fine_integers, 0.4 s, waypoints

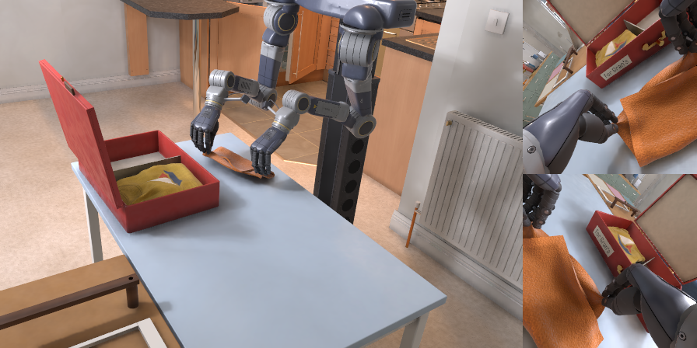R 460 -27 56, 4 2 -100, 81 58 5, 0, tips 16 39 125, 22 52 126, 5 51 126, -13 47 122, -28 49 109. L 378 170 57, 4 2 -100, -98 -18 -5, 0, tips 16 -38 125, 22 -52 126, 4 -49 124, -13 -47 122, -27 -49 109. Base. Camera 1127 1302 776, -49 -73 -48, -85 53 6
46050,-2680,5616,14226,27677,562,0,1572,3935,12526,2170,5208,12607,513,5065,12629,-1279,4707,12176,-2786,4923,10912,37764,17033,5657,-23787,19860,-300,0,1572,-3754,12494,2235,-5212,12620,405,-4923,12432,-1276,-4669,12176,-2724,-4908,10934,0,0,0

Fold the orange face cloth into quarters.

46033,-3766,9683,14965,26837,1100,0,2011,7776,10489,1858,3110,11620,493,3813,11936,-1276,4747,12171,-2792,4916,10912,39253,16375,9740,-22732,20405,-752,0,2004,-7508,10530,1847,-3040,11569,478,-4139,11973,-1275,-4662,12176,-2730,-4901,10934,8,9,-1
